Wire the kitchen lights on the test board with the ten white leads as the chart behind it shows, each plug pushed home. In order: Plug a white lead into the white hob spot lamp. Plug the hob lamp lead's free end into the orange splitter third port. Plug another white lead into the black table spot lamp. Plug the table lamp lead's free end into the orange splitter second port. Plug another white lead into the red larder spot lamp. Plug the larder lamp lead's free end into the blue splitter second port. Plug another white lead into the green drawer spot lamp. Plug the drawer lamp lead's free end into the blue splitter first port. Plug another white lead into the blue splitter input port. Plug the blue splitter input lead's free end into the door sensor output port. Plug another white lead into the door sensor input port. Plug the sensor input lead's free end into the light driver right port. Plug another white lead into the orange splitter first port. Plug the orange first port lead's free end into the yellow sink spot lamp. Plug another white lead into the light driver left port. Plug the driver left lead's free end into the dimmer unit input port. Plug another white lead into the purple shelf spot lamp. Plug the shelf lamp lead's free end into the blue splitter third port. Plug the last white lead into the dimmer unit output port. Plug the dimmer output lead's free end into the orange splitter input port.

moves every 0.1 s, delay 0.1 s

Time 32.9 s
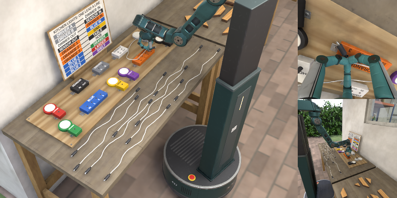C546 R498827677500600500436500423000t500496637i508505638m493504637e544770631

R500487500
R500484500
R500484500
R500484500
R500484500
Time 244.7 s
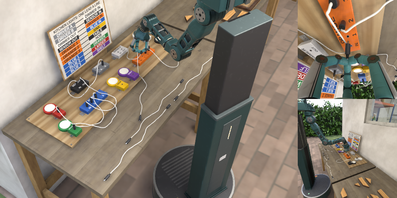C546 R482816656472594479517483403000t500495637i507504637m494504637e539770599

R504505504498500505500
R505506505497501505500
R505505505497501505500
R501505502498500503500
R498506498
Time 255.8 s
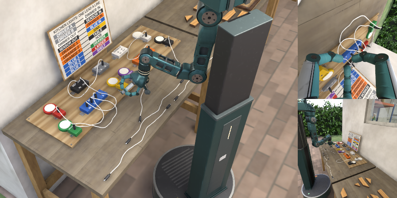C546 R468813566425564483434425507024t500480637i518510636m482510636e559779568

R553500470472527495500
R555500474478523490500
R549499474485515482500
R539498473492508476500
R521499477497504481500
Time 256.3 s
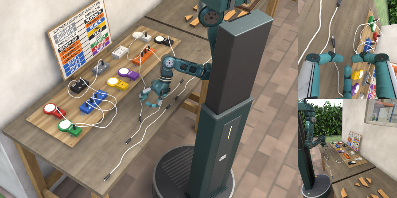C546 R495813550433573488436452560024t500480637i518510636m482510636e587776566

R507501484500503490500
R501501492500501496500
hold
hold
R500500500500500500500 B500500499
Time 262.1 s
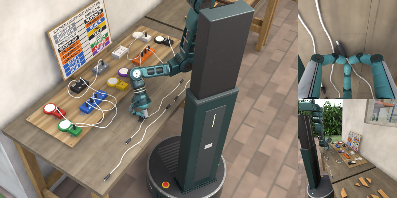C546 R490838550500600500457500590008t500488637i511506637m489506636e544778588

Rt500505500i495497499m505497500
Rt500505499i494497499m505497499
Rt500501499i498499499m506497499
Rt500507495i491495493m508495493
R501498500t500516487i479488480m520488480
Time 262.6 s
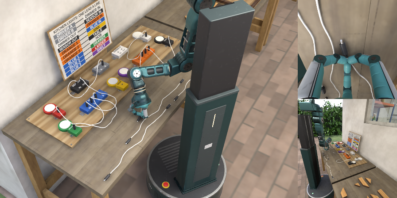C546 R490838550500600500457500590002t500491638i508505639m491505639e544778588

R500493500t500524477i471483465m528484465
R499486501t500525475i470483461m530483461
R498482503t500523477
R498481504t500522478i471483463m529483463
R497484504
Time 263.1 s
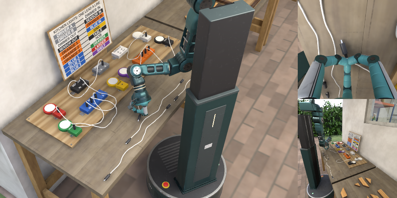C546 R490832550500600500457500590000t500495635i507504637m493504637e544778588

R498491503t500521479i471483465m529484465
R499497501t500518483i474485471m526485471
Rt500515487i477487477m522487477
Rt500512490i481489482m519489482
R500499500501501500500t500511492i483490485m517490485
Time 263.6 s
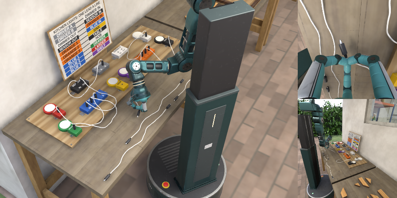C546 R489828552500600500457500590000t500495635i507504637m493504637e544778588

R500492500502505500500
R499482501504511499500t500512491i482490484m517490484
R499469504506520498500
R497459507507528497500
R496459515506532497500m518490483
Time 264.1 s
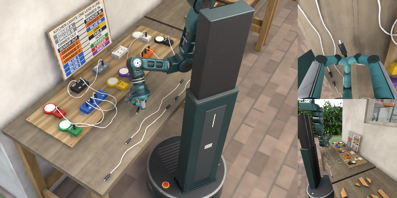C546 R489820553502600505473495596000t500495636i507504638m493504638e543778588

R494464526504534498500t500514488i479488479m521488479
R492476537503534498500t500517486i476486475m524486475
R490487545503534496500t500519482i474485470m526485470
R489496549502533493500t500521480i472484466m528484466
R487500550502533492500t500523477i470483461m530483461
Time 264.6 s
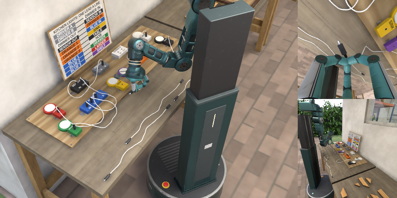C546 R485804571514599507540488591000t500495636i507504638m493504638e540778591

R486506549503531489500
R484514547502529484500
R484521537501524480500
R485525525500517478500
R489522514500510482500
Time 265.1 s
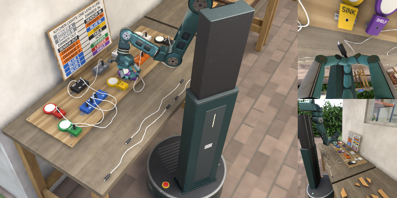C546 R478809593540592496573471561000t500495636i507504637m493504638e529775596

R493515507500507489500
R498508502500504496500
R500503501t500522479i471483465m528484465
Rt500519483i474485471m526485471
Rt500516486i477487477m522487477
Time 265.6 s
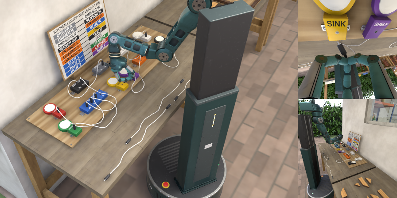C546 R475816597556582489573457552000t500495636i507504637m493504638e520771599

Rt500513490i481489483m518489483
Rt500512491i482490484m517490484
R497502502500500499500
R494504504
R492506505500499499500
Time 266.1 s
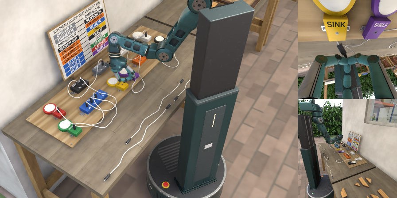C546 R475816597556582490573457553000t500495636i507504638m493504638e520771599

R492506505
R497505502m518490483
R502505499
R505505497500500500500
R505504497t500512490
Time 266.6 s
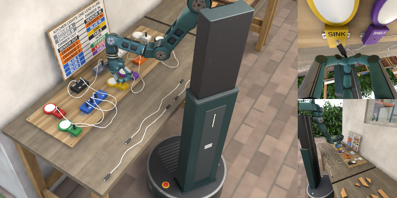C546 R473819599557582490572456553000t500495636i507504638m493504638e517770600

R503503499500500502500
R499501500500500504500
R497500501501500506500
R497500500502500509500
R496499500502500512500
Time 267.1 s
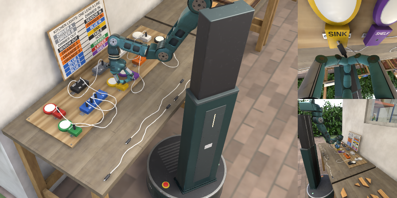C546 R473821598553584491575459553000t500495636i507504638m493504638e520771599

R495499499502500513500t500514488i479488479m521488479
R494500499502500513500t500517485i476486475m523487475
R493500500503500513500t500519483i474485471m525485471
R492501500503500513500t500521481i472484467m528484467
R492502500502500513500t500522478i470483463m529483463
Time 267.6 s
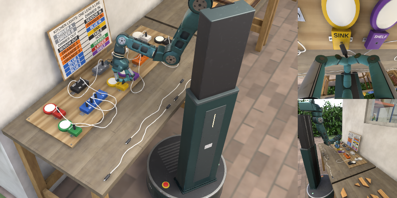C546 R471820598531595495582476551000t500495636i507504638m493504638e530775597

R491504500502500513500t500523477i469482461m530483461
R491505500502500514500
R491507500503500513500
R492509500502500511500
R495510500501500506500
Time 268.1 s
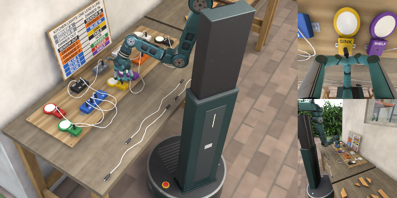C546 R466819598506600499586495551000t500495636i507504637m493504637e540778595

R499510500m530483462
R500510500500500500500
R500512500i470483463m530483463
R500517501
R501523500
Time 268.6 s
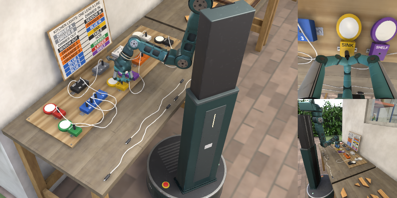C546 R465821598498600500586501550000t500496635i507504636m493504637e544778594

R502524499
R496502500500500499500t500522479i470483465m530483465
hold
Rm530483464
Ri470483463
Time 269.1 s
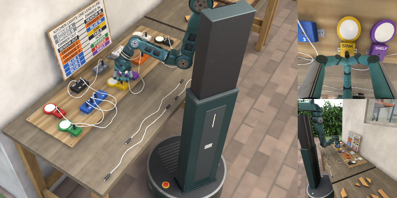C546 R463820599496600501586503550000t500496635i507504636m493504636e544778594

hold
hold
R500504500
R499503501
R499502501
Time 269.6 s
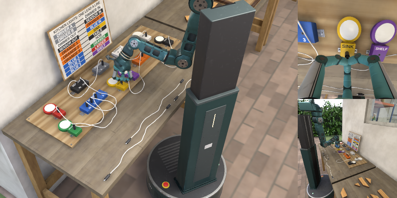C546 R464820599496600501586503550000t500496635i507504636m493504636e543778594

R501501500
hold
R501501500500500500500m530483463
hold
R501498500
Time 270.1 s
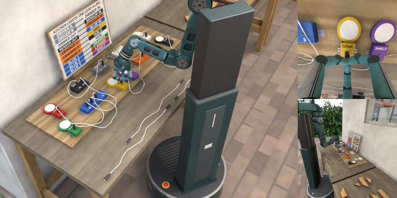C546 R464820599497600501586503550000t500496635i507504636m493504636e544778594

R503493500
R505492499499500495500
R506494498498500488500t500520481i472484469m527484469
R506496498497500484500t500517485i475486475m524486475
R506497499496500483500t500514489i479488481m521488481
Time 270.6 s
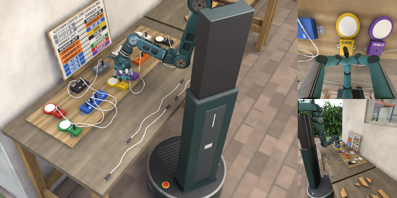C546 R466817598505600499586496550000t500496636i507504636m493504637e540778595

R506498499496500483500t500511491i482490485m517490485
R506498498497500483500
R506497498497500483500
R506497498497500483500
R505498499498500488500
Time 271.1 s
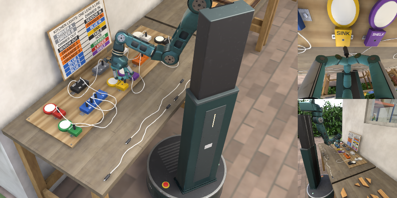C546 R470815597536593493581472551000t500495636i507504638m493504638e526774598

R502499499499500495500
hold
hold
R500500501500500501500
R500502501501500507500
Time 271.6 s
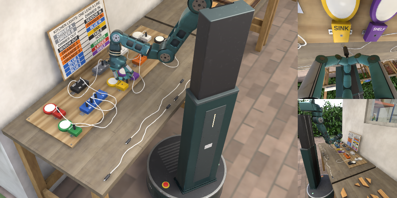C546 R472814597546588491578465552000t500495636i507504638m493504638e522772599

R499503502503500513500
R500503502503500515500
R500503502503500516500
R500503501503500516500
R499503501503500516500
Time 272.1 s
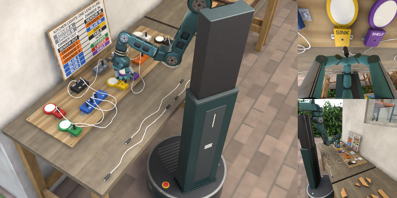C546 R471816598526596495584480551000t500495636i507504638m493504638e533776597

R499504502503500516500
R499504502503500515500
R500502501502500509500
hold
hold
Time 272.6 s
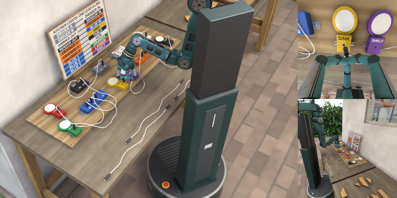C546 R470818599500600500586500550000t500495636i507504638m493504638e547779594

hold
R497502499
R495503499
R497504499
R500506498
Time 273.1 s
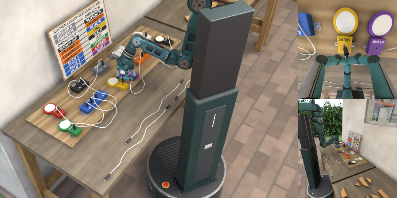C546 R468819598500600500586500550000t500495636i507504638m493504638e546779594

R502507498
R502506499
Rt500513489i480489482m519489482
R500503501t500515487i477487478m522487478
R498502501t500517484i475485474m524486474
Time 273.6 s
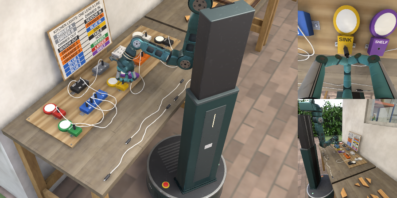C546 R469820598500600500586500550000t500495636i507504637m493504638e547779594

R497502501t500519481i473484469m527485469
R497502501t500521479i471483466m528484465
R497502500t500523476i469482461m530483461
R496502500
R496502500i469482462
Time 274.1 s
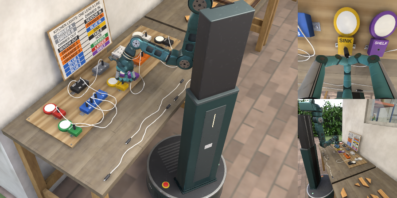C546 R468820598500600500586500550000t500495636i507504637m493504637e546779594

R496502500
R495502501
R495502501
R496503500
R496504500
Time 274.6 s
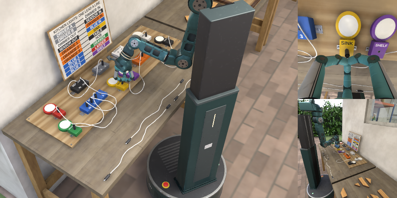C546 R466820598500600500586500550000t500496636i507504637m493504637e544778594

R497504500
R498504500t500523477
hold
hold
hold
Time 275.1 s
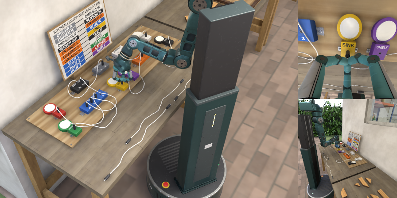C546 R464820598500600500586500550000t500496636i507504637m493504637e543778594

R502504500
R503506500
R503509500
R502513501
R502517501
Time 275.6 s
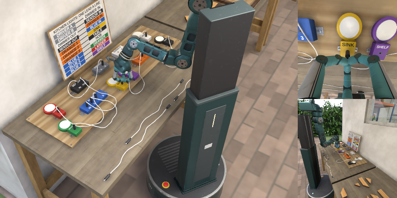C546 R465821598499600500586501550000t500496636i507504637m493504637e544778594

R502519500m530483462
R502515500
R502515500m530483463
hold
Ri469482464
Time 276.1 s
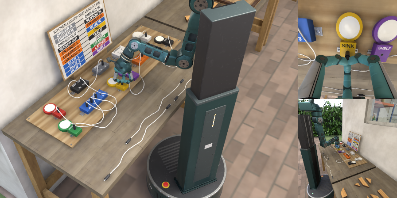C546 R465823598498600501586502550000t500496635i507504636m493504636e544778594

R502514500t500522478i470482464m529483464
R501507500t500514486i477487476m522487476
R499500500t500498496i494497492m505497492
R499499501t500486501i509505500m491505500
Rt500483502i511506501m489506501
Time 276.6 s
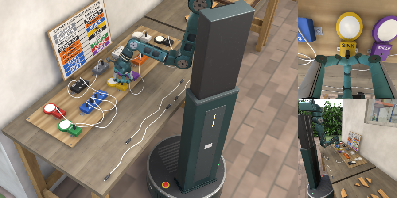C546 R465822598500600500586500550000t500494634i508504635m492504635e544778594

Rt500483504i512507503m488507503
R500499500500499500500t500493501i511506503m494504501
R500488501t500499500i505503502m498501500
R500476502501496499500t500502500i500500501
R500479504506481495500t500502500i497498500
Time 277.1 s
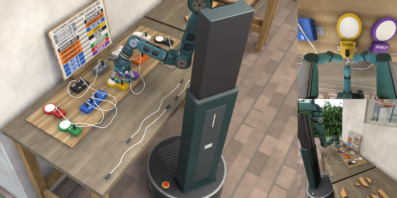C546 R465819598500600500586500552028t500478637i521512637m481511636e543778594

R501488504511466492500
R502493505514460492500
R502495506516459494500
R504498507518459499500
R505499507519459503500
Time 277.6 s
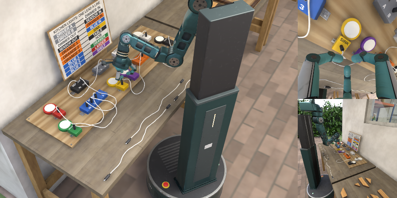C546 R466813602502596527536474589025t500479637i518510637m482511636e533776595

R506500508519460506500
R506501508518460507500
R505502509518459508500
R504501509517459508500
R504501509514461507500
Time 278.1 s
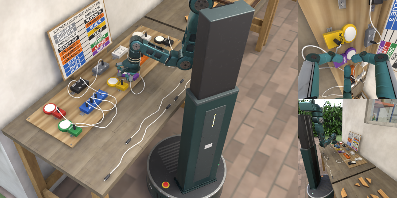C546 R468813607461580545474443578025t500479637i518510637m482511636e545779592

R504501509511465505500
R503501506507474504500
R501500503504484503500
R500500501
hold
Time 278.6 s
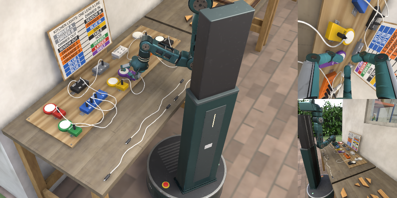C546 R469813610436570531447430549025t500479637i518510637m482511636e559779591

R499500500500500500500
hold
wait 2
R500500501
B500500501
B500500502
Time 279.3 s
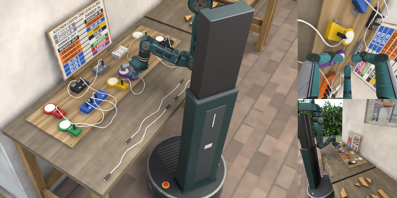C546 R468813610436570531447430549025t500479637i518510637m482511636e559779591

R501500500 B500500503
R501500501 B500500504
B500500505
R501500502500501500500 B500500505
R501500503 B500500506
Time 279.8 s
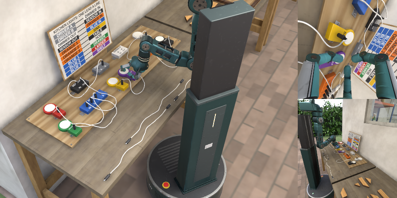C546 R468813609435570530447430548025t500479637i518510637m482511636e559779591

R501500503500501500500 B500500507
R501500503500501500500 B500500508
R502500504500502500500 B500500508
R502500505 B500500508
R502500506500501500500 B500500509
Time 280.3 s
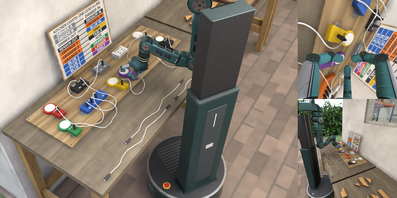C546 R468813609435570530447430548025t500479637i518510637m482511636e559779591

R502500506500502500500 B500500510
R502500505 B500500511
R502500506500502500500 B500500512
R503500507500502500500 B500500512
R503500507500502500500 B500500513
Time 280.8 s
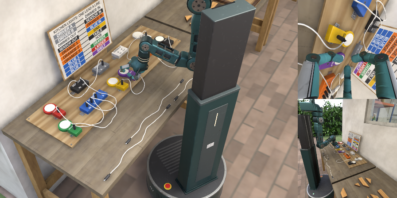C546 R468813608435570529446430547025t500479637i518510637m482511636e558779590

R503500507500503500500 B500500514
R503500508501503500500 B500500514
R503500509501503500500 B500500515
R503500509500503500500 B500500516
R503500509 B500500516
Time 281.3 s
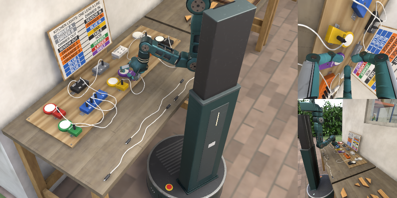C546 R468813608435570529446430547025t500479637i518510637m482511636e558779590

R504500509500503500500 B500500516
R504500510500504500500 B500500517
R504500511500503500500 B500500518
R504500511500503500500 B500500519
R504500511500503500500 B500500519
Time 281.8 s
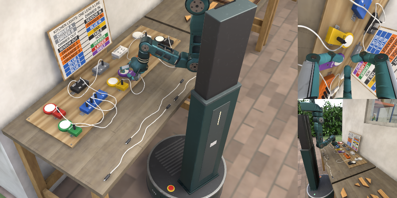C546 R467813607434570528446430546025t500479637i518510637m482511636e558779589

R503500511500504500500 B500500519
R504500512500504500500 B500500520
R504500512500504500500 B500500521
R505500512500504500500 B500500521
R505500513501504500500 B500500521
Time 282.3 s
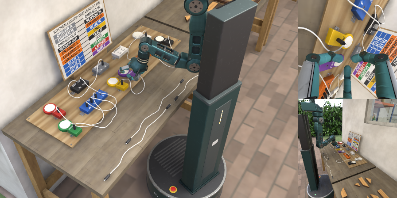C546 R467813606434570528445430546025t500479637i518510637m482511636e558779588

R505500513501504500500 B500500522
R505500513500504500500 B500500522
R505500514500504500500 B500500522
R505500514500505500500 B500500523
R504500514500505500500 B500500524
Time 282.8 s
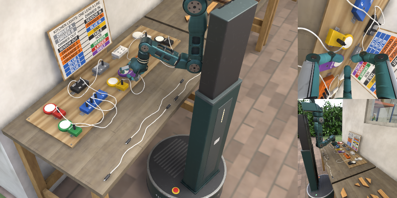C546 R467813606434570528445430546025t500479637i518510637m482511636e558779587

R504500514500504500500 B500500524
R505500515500504500500 B500500523
R506500515500505500500 B500500523
R505500515500505500500 B500500524
R505500515500505500500 B500500525
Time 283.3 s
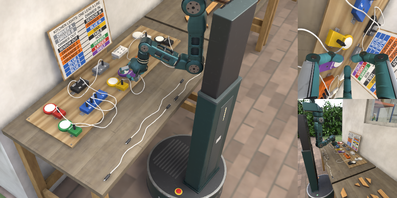C546 R467813605434570527445430546025t500479637i518510637m482511636e557779585

R505500515500505500500 B500500525
R505500515501505500500 B500500525
R505499515501505500500 B500500525
R506499516500505500500 B500500525
R506500516500505500500 B500500525
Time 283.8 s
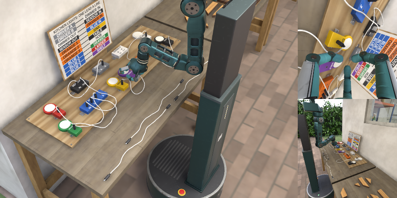C546 R467813604434570527445430545025t500479637i518510637m482511636e557779583

R505500516500505500500 B500500525
R505500516500505500500 B500500525
R505500516500505500500 B500500525
R506500516500505500500 B500500526
R506500515500505500500 B500500525
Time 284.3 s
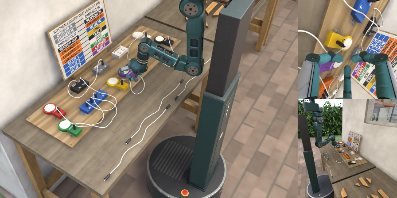C546 R466813604433570526445430545025t500479637i518510637m482511636e556778581

R505500515501505500500 B500500525
R505500516501505500500 B500500525
R505500517500505500500 B500500526
R505500516500505500500 B500500525
R505500516500505500500 B500500525
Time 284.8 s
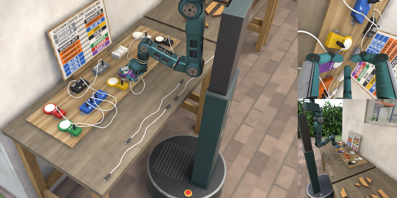C546 R466813604433570526444430545025t500479637i518510637m482511636e556778579

R506500516500505500500 B500500525
R505500516500505500500 B500500525
R505500516500505500500 B500500524
R505500516500505500500 B500500524
R505500515501505499500 B500500524
